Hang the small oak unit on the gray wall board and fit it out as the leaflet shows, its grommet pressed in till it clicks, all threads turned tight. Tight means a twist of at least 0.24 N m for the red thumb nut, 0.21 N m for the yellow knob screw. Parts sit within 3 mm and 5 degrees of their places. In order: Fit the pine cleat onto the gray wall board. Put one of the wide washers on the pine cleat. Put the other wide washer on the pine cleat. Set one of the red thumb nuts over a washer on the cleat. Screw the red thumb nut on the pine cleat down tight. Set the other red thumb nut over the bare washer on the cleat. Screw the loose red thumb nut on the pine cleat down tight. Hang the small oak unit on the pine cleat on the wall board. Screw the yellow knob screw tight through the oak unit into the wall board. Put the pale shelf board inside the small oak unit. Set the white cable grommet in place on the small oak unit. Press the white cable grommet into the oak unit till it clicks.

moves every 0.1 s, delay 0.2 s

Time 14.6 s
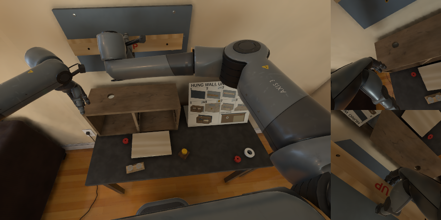C552 R458573396489495599499600505065t517507624i527588625m506588624r484588621e544548320 L410615343519588457539453421096t517513622i529394623m506393625r482393621e376562259 E491552

hold
Rt504535494m500489499r500495500
R500499501500501500500
R500498504
R500497506500501500500
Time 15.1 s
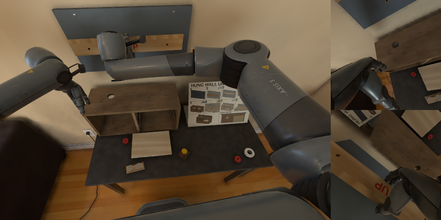C552 R458573396489495599499600505065t517507624i527588625m506588625r484588621e543548320 L410615343519588457539453421096t517513622i529394623m506393625r482393621e376562259 E491552

R500497507500502500500
R500498506
R500498502
hold
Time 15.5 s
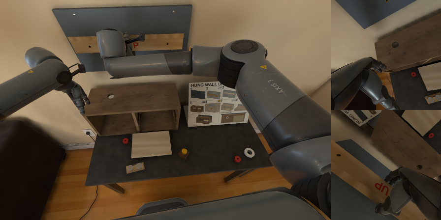C552 R458572399492495600500600505065t518507624i527588625m506588625r484588621e541548320 L410615343519588457539453421096t517513622i529394623m506393625r482393621e376562259 E491552

hold
hold
hold
hold
hold
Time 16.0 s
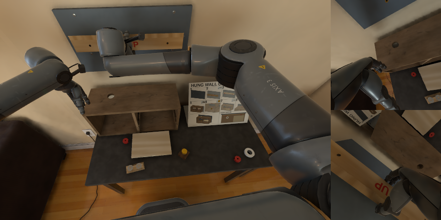C552 R458572399492495600500600505065t518507624i527588625m506588625r484588621e541548320 L410615343519588457539453421096t517513622i529394623m506393625r482393621e376562259 E491552

hold
hold
hold
R500499500499500499500
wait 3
Rt502535494r500495500
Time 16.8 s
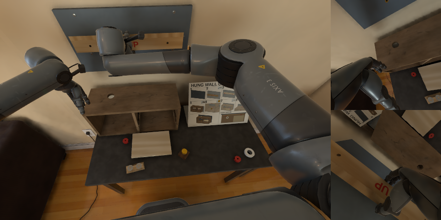C552 R458572399492496600501600504065t517507624i527588625m506588625r484588621e541547320 L410615343519588457539453421096t517513622i529394623m506393625r482393621e376562259 E491552

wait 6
R500499499500500499500
hold
hold
R500499502
R500498505500499501500
